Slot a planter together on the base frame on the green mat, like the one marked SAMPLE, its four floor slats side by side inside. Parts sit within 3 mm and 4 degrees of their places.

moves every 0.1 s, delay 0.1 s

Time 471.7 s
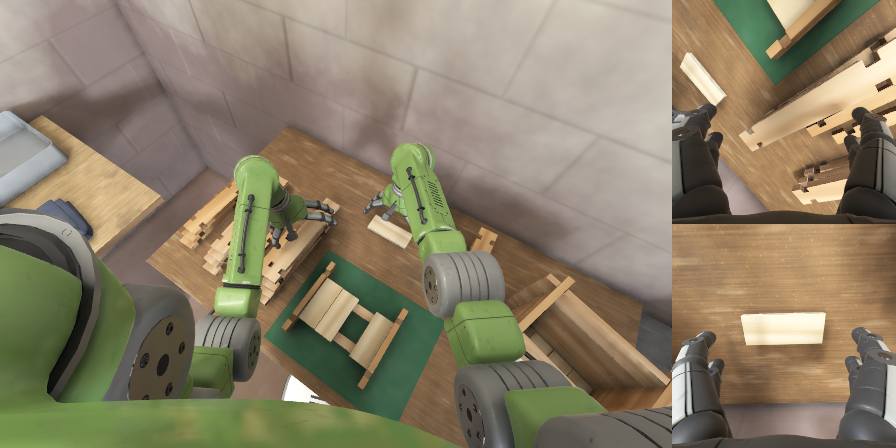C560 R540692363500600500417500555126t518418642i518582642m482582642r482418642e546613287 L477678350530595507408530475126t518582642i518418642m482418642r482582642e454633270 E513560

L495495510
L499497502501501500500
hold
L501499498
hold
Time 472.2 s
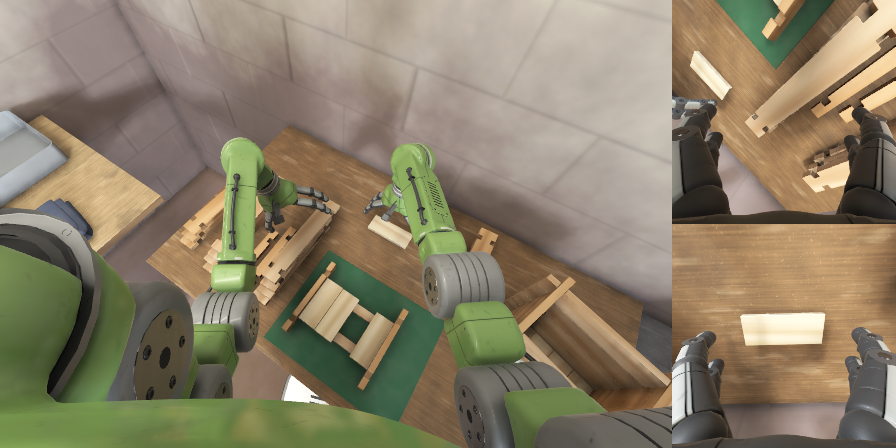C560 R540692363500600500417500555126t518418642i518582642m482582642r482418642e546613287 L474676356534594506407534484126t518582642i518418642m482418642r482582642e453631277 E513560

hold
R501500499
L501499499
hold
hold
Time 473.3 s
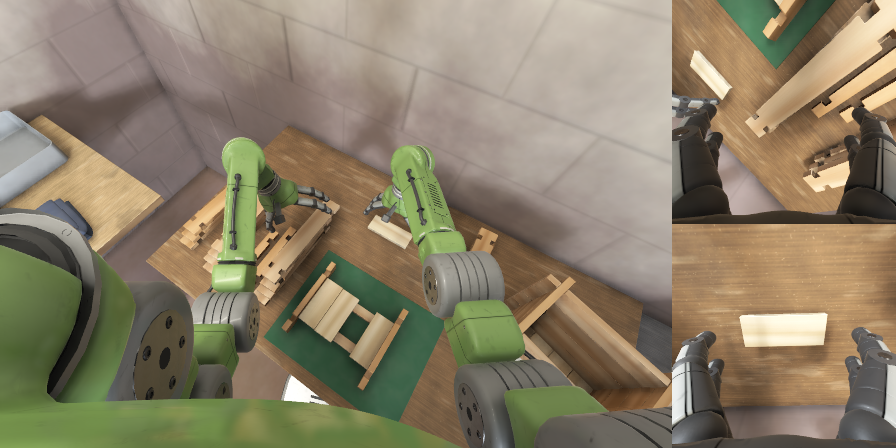C560 R541695362500600500417500555126t518418642i518582642m482582642r482418642e546613287 L474676356534594506407534484126t518582642i518418642m482418642r482582642e453631277 E513560

R499527498
R499524499
R500516499
R501510499
R500504498
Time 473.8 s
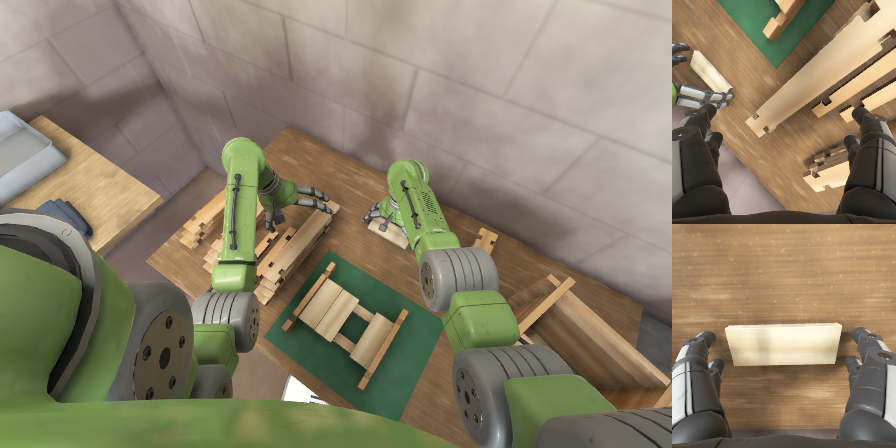C560 R540707362500600500417500555126t518418642i518582642m482582642r482418642e546616290 L474676356534594506407534483126t518582642i518418642m482418642r482582642e453631276 E513560

hold
R500499499
hold
hold
Rt500506504i500495503m500493504r500507504 L495500503500503501500t500495504i500504503m500506504r500496503
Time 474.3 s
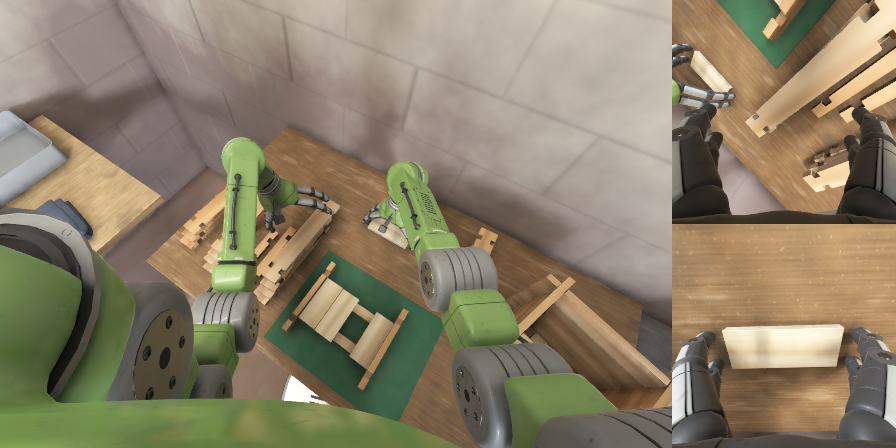C560 R540707362500600500417500555126t518418642i518582642m482582642r482418642e546616290 L474676356534594506407534484126t518582642i518418642m482418642r482582642e453631277 E513560

R501500498 L489499507499507503500t500489505i500510504m500512504r500490505
Ri500495503 L480499513499513506500t500489505i500511505m500513504r500489505
R500500499t500503502i500495503m500493502r500507502 L472500518500518509500t500491502i500511503m500512502r500488503
Rt500502501i500495502m500494501r500507501 L467500521501521510500i500510501m500510500r500490501
Rt500503501i500494501 L465499522501521511500t500497500i500512500m500512500r500488500
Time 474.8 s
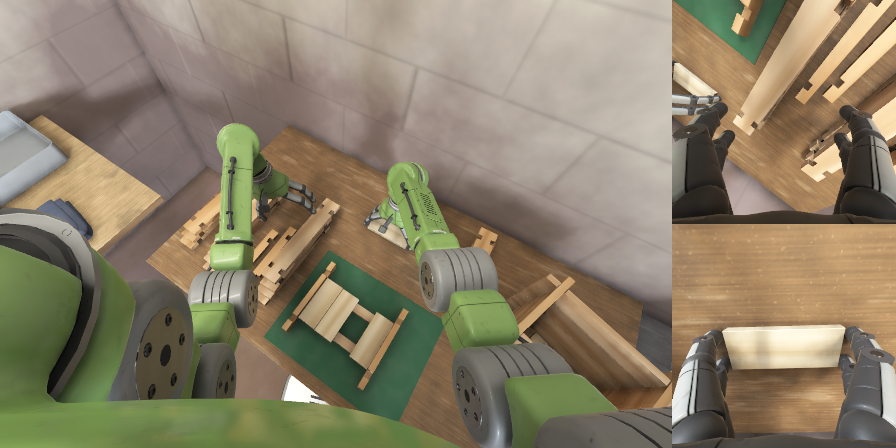C560 R540707362500600500417500555126t518425646i518575646m482573646r482427646e546616290 L462676364524597498403524507121t518569647i518432647m482434647r482568647e452628289 E513560

Rt500504500i500494500m500500501r500500501 L465499522502521511500t500497500i500511500m500512500r500489500
Rt500504500i500499500 L466499521503522511500t500493500i500511500m500512500r500489500
Rt500501500i500498501m500497501r500504501 L467500520504522510500t500490500i500512500m500512500r500488500
Rt500504502i500491503m500489503r500513503 L468501519505520510500t500490500i500511500m500512500r500488500
R501496498t500508504i500481505m500481504r500519504 L475504515505516508500t500491500i500511500m500512500r500488500
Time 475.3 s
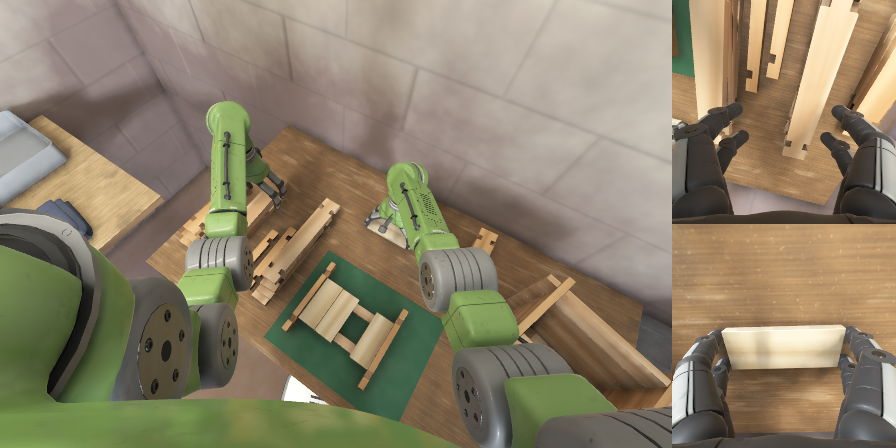C560 R540707362500600500417500555126t518427646i518573646m482573647r482427647e546616290 L446677374507600496409508541096t518560647i518448647m482451647r482552647e449625299 E513560

R501493498t500513504i500477505m500478504r500522504 L483507510504511506500t500491500i500512500m500505500r500488500
R500486498500499500500i500479505r500522505 L491508504502506503500t500491500i500505500m500505500r500495500
R499481494500498500500m500480504 L497507501t500491500i500505500m500503500r500495500
R495480486500492500500e500498495 L501504499501500501500t500490500i500503500e501506500
R491485475500486500500e498509474 Lt500501500m500502500e501504500
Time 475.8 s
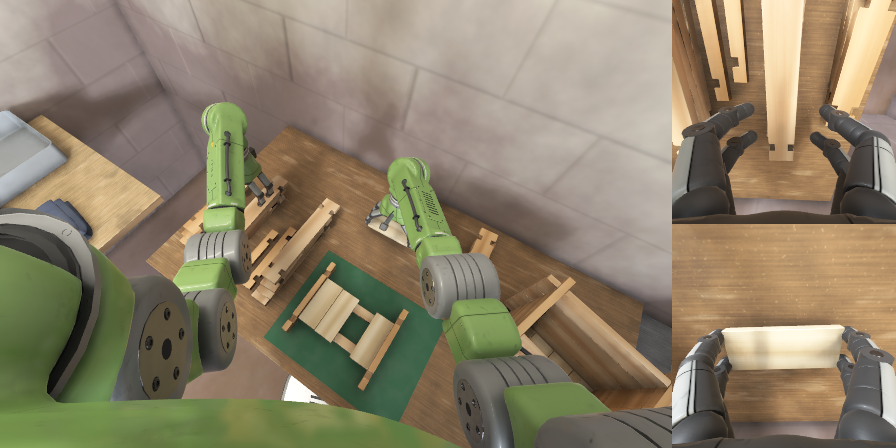C560 R540700359500600500414500551126t518428647i518570647m482571647r482429646e546615285 L439681378500600499416501553069t518544647i518460647m482461647r482540647e448626302 E513560

R487490465500479500500 Lt500497499i500510499m500509499r500491499
R484495458500475500500 Lt500497500i500501500m500501500r500499500
R483497456499474500500 Lt500496500i500504500m500504500r500496500
R483497456499474500500 Lt500496500i500496500m500496500r500504500
R483497457499473500500 Lm500497500r500503500
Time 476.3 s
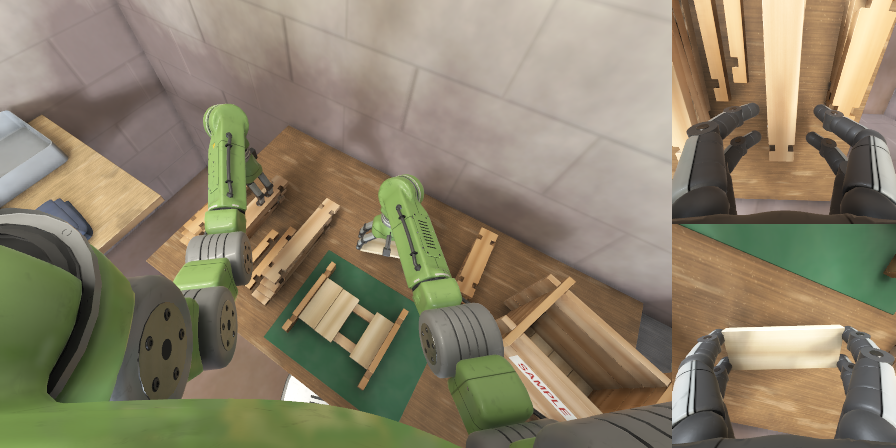C560 R532697340500600501401500512126t518428647i518570647m482571647r482429646e545622264 L439681378500600500415500553060t518540647i518465647m482465646r482536647e448626302 E513560

R483497457499473500500
R482497456499473500500
R482498456499474500500
R483498456499474500500
R483497456499473501500
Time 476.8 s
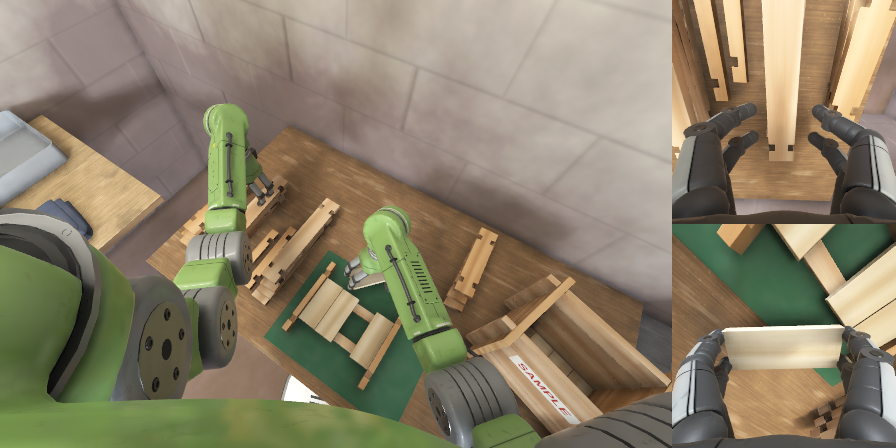C560 R523695319501600501406501466126t518428647i518570647m482571647r482429646e546625245 L439681379500600500415500553061t518539647i518462646m482462646r482538647e448626302 E513560

R483497456499473501500
R483497456499473500500
R483498456499474500500
R484499459499475500500
R487503466499480501500
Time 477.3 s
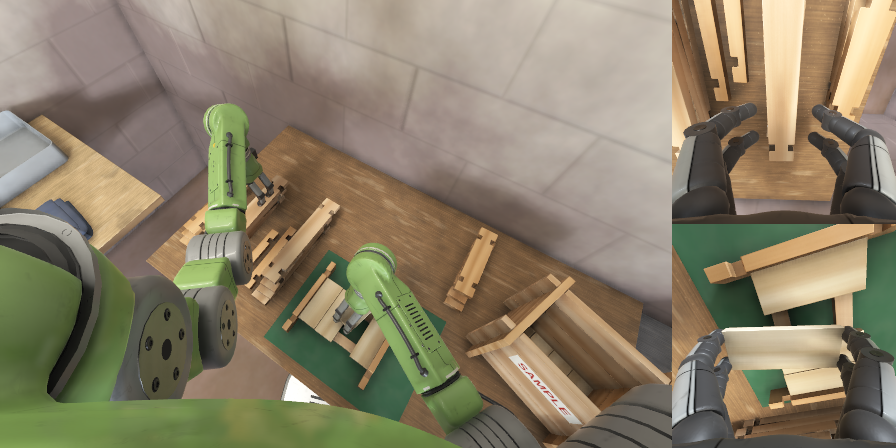C560 R514694297501600501432501427126t518428647i518570647m482571647r482429646e552624230 L439681379500600500415500553061t518539647i518462646m482462646r482538647e448626303 E513560

R491507476499485501500
R495509486499492500500
R498508495 L500499499
hold
R500501499500500501500
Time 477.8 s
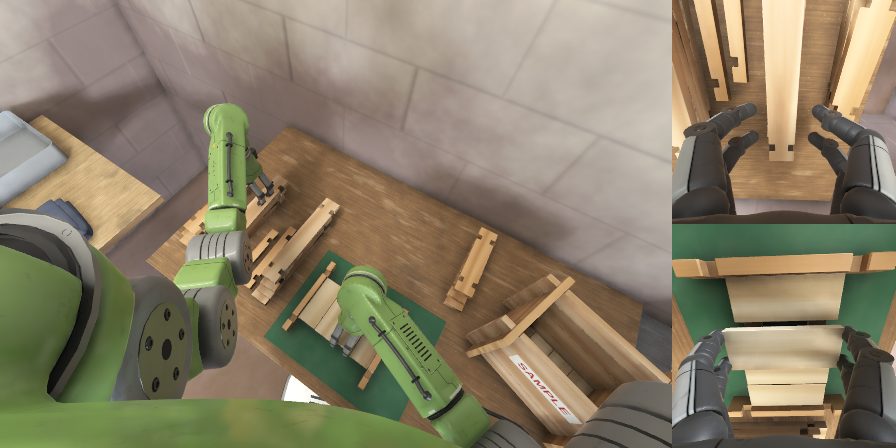C560 R511697291501600500442500418126t518428647i518570647m482571647r482429646e554625228 L439681379500600500415500553061t518539647i518462646m482462646r482538647e448626303 E513560

hold
hold
hold
hold
hold
R500502499503500503500 L500503497
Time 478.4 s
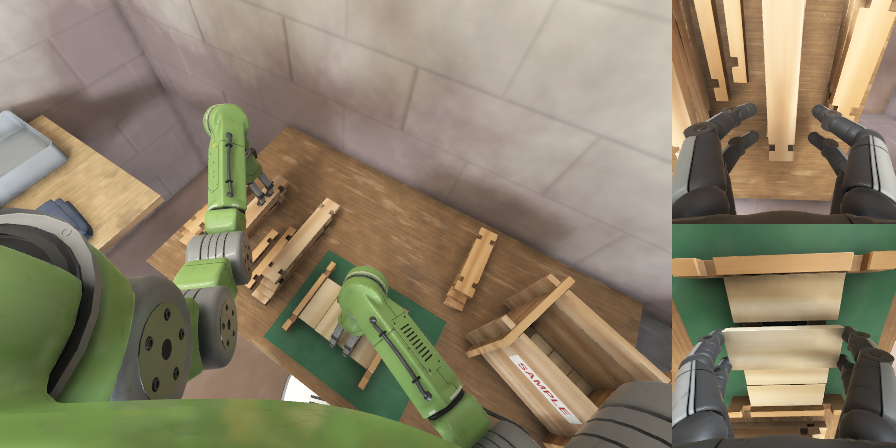C560 R511697291500600500442500418126t518428647i518570647m482571647r482429646e554625227 L439680379500600500415500553061t518539647i518462646m482462646r482538647e448626303 E513560

R500504498505500507500 L500509494
R501506496506500509500 L501518493
R501507497506500508500 L501525494
R502506498504500505500 L501526497
R501504499 L500522499
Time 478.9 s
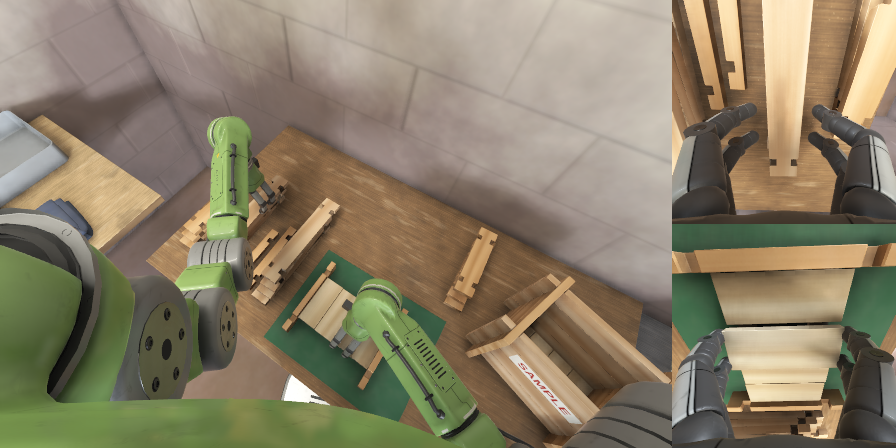C560 R511700291488599508443500418126t518428647i518570647m482571647r482429646e558626221 L439690377500600499415500553061t518539647i518462646m482462646r482538647e448629301 E513560

R501503498 L500516500
R501501498499500499500 L500509499
R501501498498500497500
R500502499497500495500
R499504500496500493500
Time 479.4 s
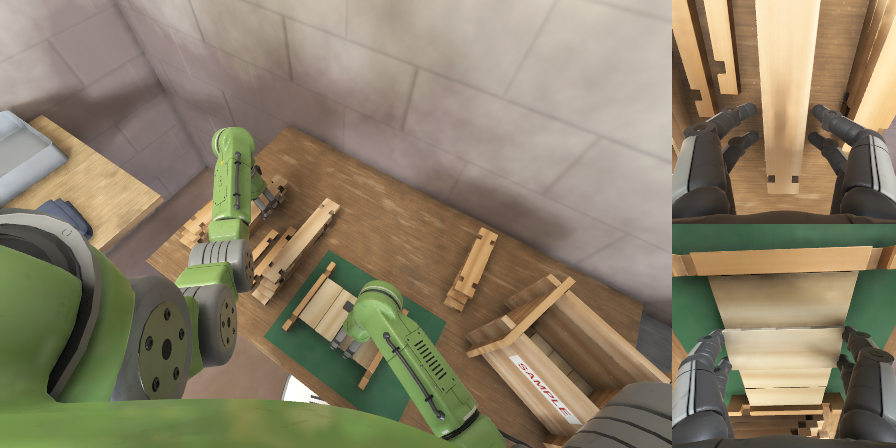C560 R511701290491599506443500418126t518428647i518570647m482571647r482429646e558626221 L439695377500600500415500553061t518539647i518462646m482462646r482538647e448630300 E513560

R499504500495500493500 L500499499
R499504500496500495500
R499504500497500497500
R500502499499500498500
hold
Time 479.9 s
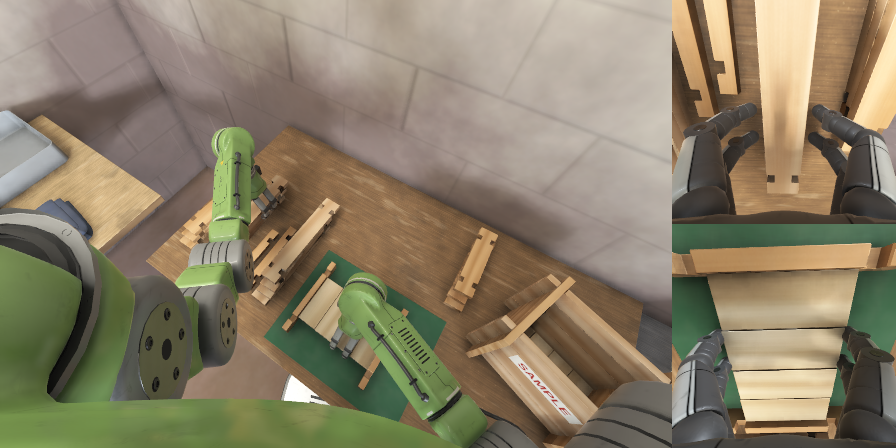C560 R511704290500600500442500418126t518428647i518570647m482571647r482429646e554627228 L439695377500600500415500553061t518539647i518462646m482462646r482538647e449630300 E513560

hold
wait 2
Rt500509503i500485504m500485504r500516504 L500500499t500497500i500503500m500503500r500497500
Rt500503501i500495502m500495502r500505502 Lt500495500i500505500m500505500r500495500
Rt500499500i500501500m500501500r500499500 Lt500495500
R501499499t500499500i500501500m500501500r500499500 Lt500495500i500505500m500505500r500495500
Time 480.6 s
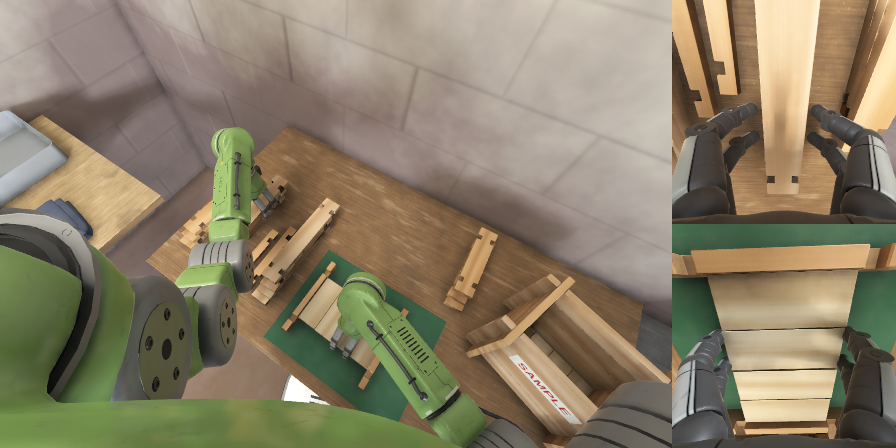C560 R511704290500600500442500418126t518427647i518571647m482572646r482428646e554627228 L439695377500600500415500553055t518535647i518464646m482465646r482536647e448630300 E513560

R500495499t500498499i500501500m500501500r500498500 L501499499t500495500i500505500m500505500r500495500
R500490500t500498499i500502500m500502500r500498500 Lt500495500i500505500m500505500r500495500
R498482504499502501500t500494497i500506498m500506498r500494498 Lt500498500i500505500m500505500r500495500
R496477508497503502500t500493496i500509496m500509496r500492496 Lt500497499r500495499
R496482506i500507496m500507496r500494496 Lt500491498i500512497m500512497r500488497
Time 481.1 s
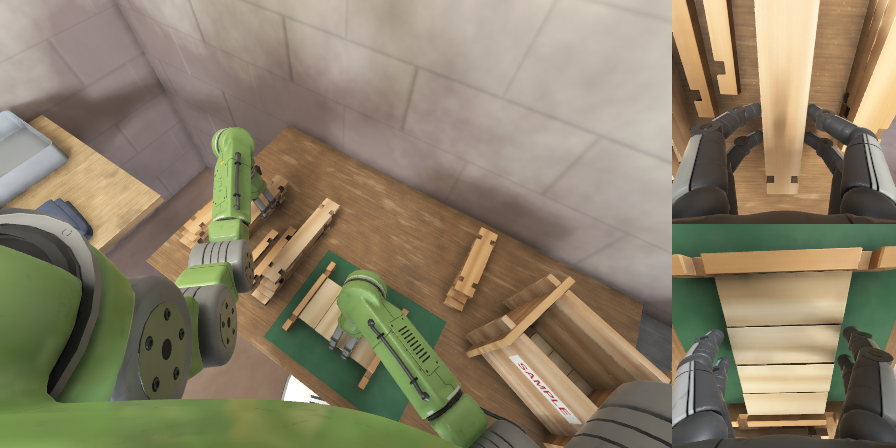C560 R510698291499600499441499419126t518422645i518576646m482576645r482423645e553625229 L439695377500600500415500553047t518531647i518469647m482469647r482531647e448630300 E513560

R499493502499501501500 Lt500485496i500519494m500519494r500480494
Lt500485496i500521494m500521494r500479494
hold
R500499499 Lm500519495
hold
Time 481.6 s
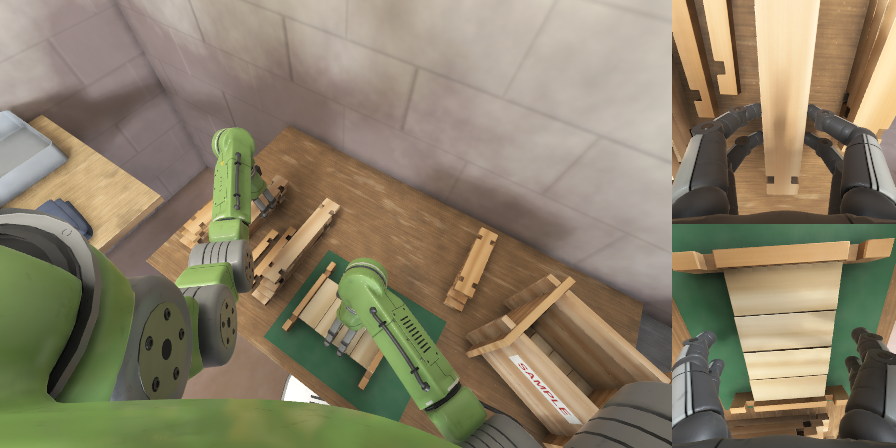C560 R510695292498600497440496420126t518418642i518582642m482582642r482418642e553625229 L439695377500600500415500553044t518530646i518470646m482470646r482530646e448630300 E513560

Lr500480495
L500498499
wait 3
R491490515495507504500t500507504i500494503m500495503r500504503 L501496499
R482480532490514509500t500512505i500489505m500489505r500510505 L501492499
R477474544487517513500t500512504i500488504m500488504r500511504 L500486499500499500500
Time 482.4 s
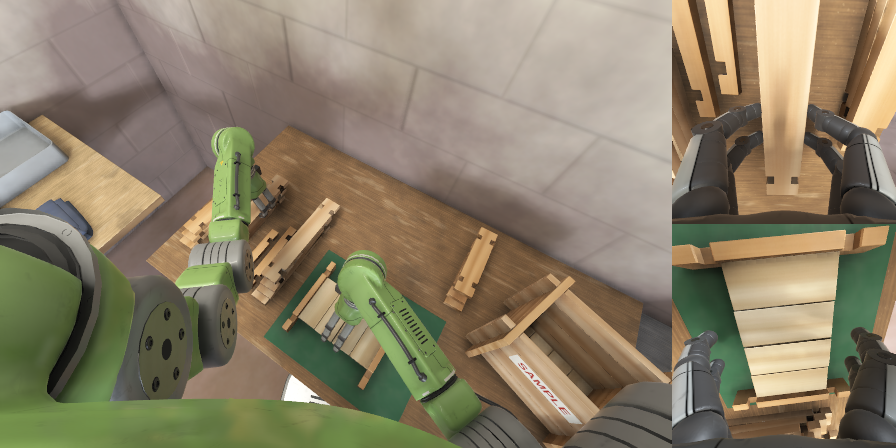C560 R507693297494600493435491424126t518421644i518580643m482580643r482419643e551624232 L439694377500600500415500553044t518530646i518470646m482470646r482530646e448630300 E513560

R476475546487518514500t500508502i500490503m500489503r500512503 L501482498499498499500
R476475546488519515500i500490501m500490501r500510501 L505481495497495495500
R476474545489519516500t500501500i500488500m500488500r500512500 L510482491495491491500
R477475544490519517500t500503500i500489500m500489500r500512500 L513486487494487487500
R477476543492519518500t500507500i500489500m500489500r500512500 L516490484493484485500
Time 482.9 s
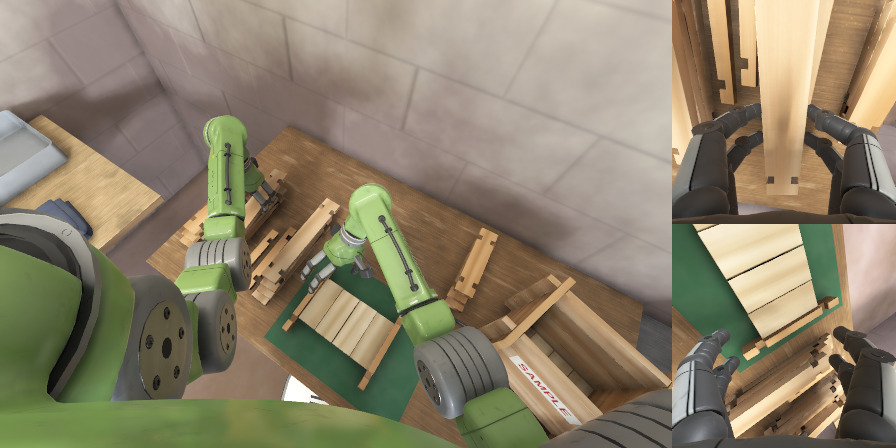C560 R492679322460589477422454458111t518433647i518559647m482559647r482440647e541617262 L443686373511599496410512542044t518530646i518470646m482470646r482530646e447628299 E513560

R476476543493519518500t500510500i500489500m500489500r500512500 L517492483493483483500
R476478541494518518500t500510500i500489500m500489500r500512500 L518493482493483482500
R477485532496515515500t500509500i500489500m500489500r500512500 L518494482494482481500
R479494522498512511500t500508500i500489500m500489500r500512500 L518494482496482481500
R485502510500507506500t500509500i500489500m500488500r500512500 L518494481498482481500
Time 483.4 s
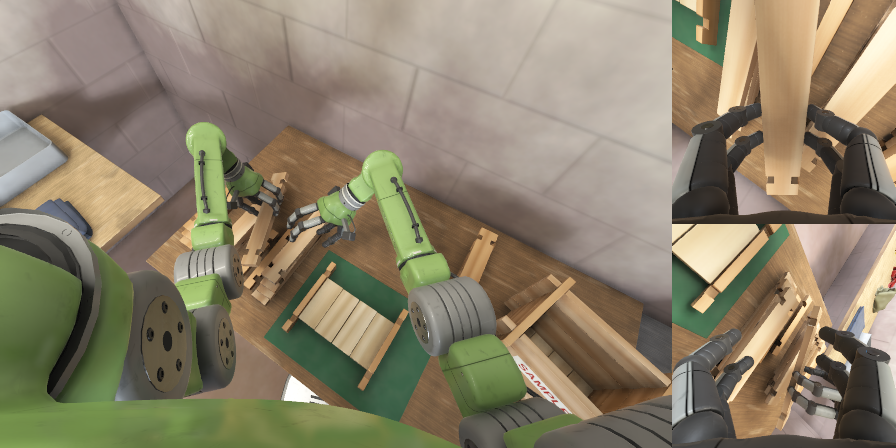C561 R479669341433572484430431485081t518447647i518544647m482544647r482457647e540613276 L452682365542590495410543511044t518530646i518470646m482470646r482530646e444628293 E513560

R491505501t500509500i500488500m500488500r500512500 L518493481499483481500
R496504496t500510500i500488500m500488500r500512500 L518493481500483481500
R499502497t500510500i500490500m500494500r500505500 L516494483500484482500
Rt500510500i500494500m500495500r500505500 L513496487501488486500
Rt500512500i500496500m500496500 L509497492501493491500
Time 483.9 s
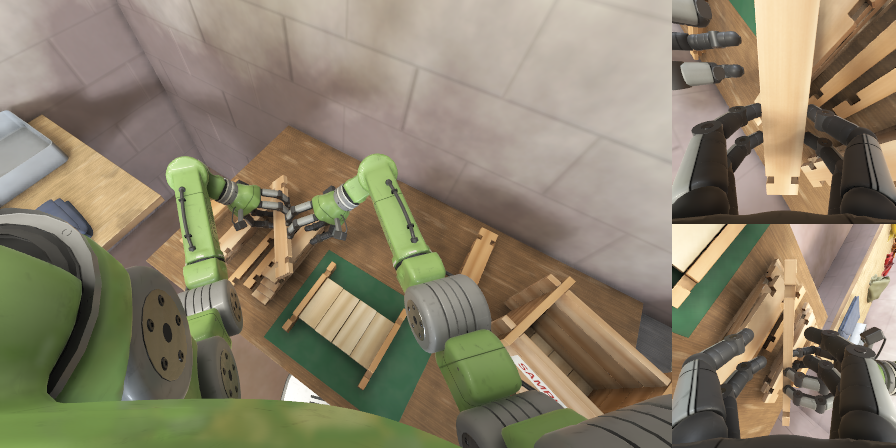C560 R477671342431571486431429486051t518462647i518529647m482531647r482470647e539614277 L461679358567574511427568488044t518530646i518470646m482470646r482530646e446633278 E513560

Rt500502499i500497499m500497499 L505499496500496495500
Rt500505499i500491498m500490498r500509498 L502500498500499498500
Rt500503500i500499500m500499500r500501500
Rt500505500i500501500
Rt500501500i500502501m500502501r500498501
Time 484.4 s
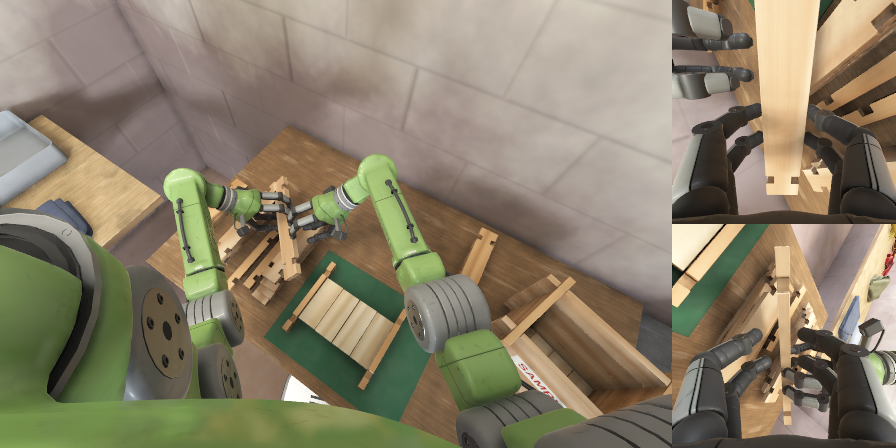C560 R477671342431571486431429486038t518471647i518525646m482526647r482474646e539614277 L462679357570571513431571486044t518530646i518470646m482470646r482530646e446634276 E513560

Rt500503500i500502500m500502500r500498500
R501499498t500502500r500499500
R501498498
Ri500501500
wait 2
R493507497t500505500i500495500m500495500r500505500
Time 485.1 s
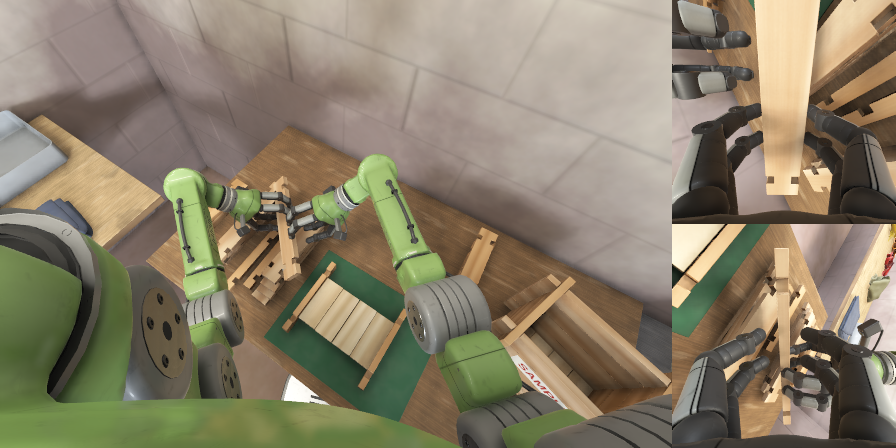C560 R477671342431571486431429486038t518473647i518527646m482527646r482473647e539614276 L462679357570571513431571486044t518530646i518470646m482470646r482530646e446634276 E513560

R486514497
R484516497t500505500r500505500
R487513497t500505500i500495500m500495500r500505500
R493507497t500505500i500495500m500496500r500505500
R498502498t500505500m500495500r500505500
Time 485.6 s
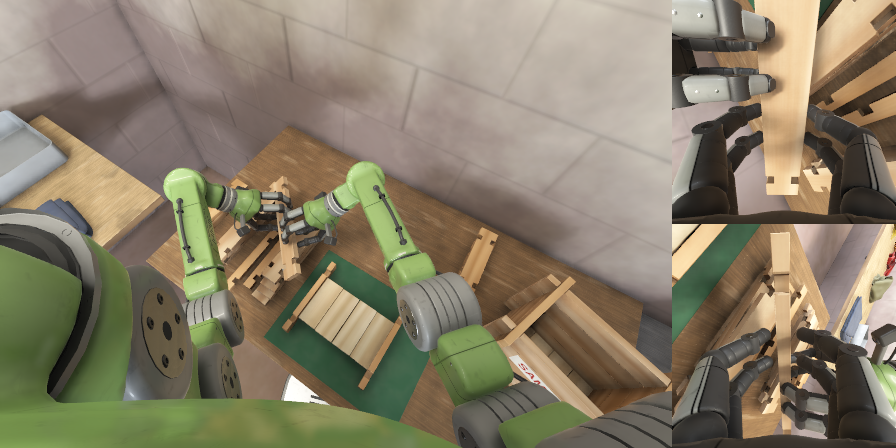C560 R470678341431571485431429486025t518480647i518521646m482521646r482480647e536616278 L462679357570571513431571486044t518530646i518470646m482470646r482530646e446634276 E513560

Rt500505500i500495500m500495500r500505500
Rt500505500i500495500m500495500r500505500
Rt500505500m500495500r500505500
Rt500505500i500495500m500495500r500505500
Rt500500499i500500499m500498500r500502500
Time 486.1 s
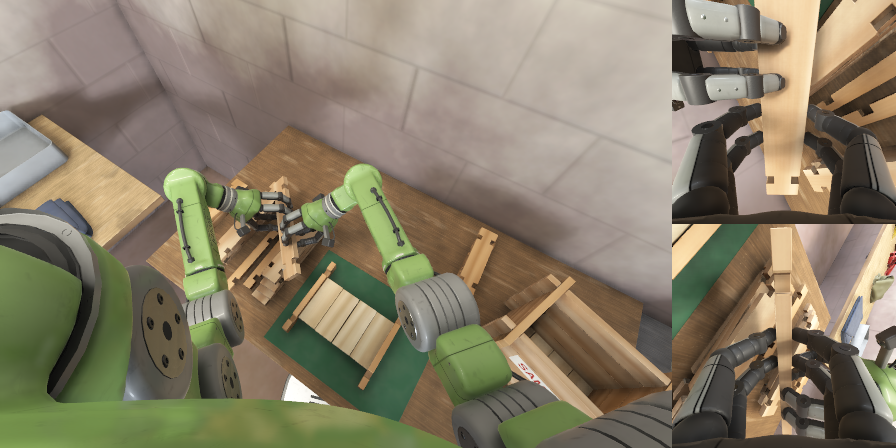C560 R470678341431571486431429486012t518487647i518515647m482515647r482486647e536616278 L462679357570571513431571487044t518530646i518470646m482470646r482530646e446634276 E513560

Rt500512494i500482492m500482492r500518492
Rt500525486i500466479m500466479r500534479 Lt500489497i500515496m500515496r500485496
Rt500533479i500456468m500456468r500544467 L500498498t500497499i500505499m500505499r500495499
Rt500532480i500457469r500543468 Lt500501500i500499500m500499500r500501500
Ri500457470r500542469 Lt500502500i500499500m500499500r500501500
Rt500530481 Lt500502500i500499500m500498500r500502500
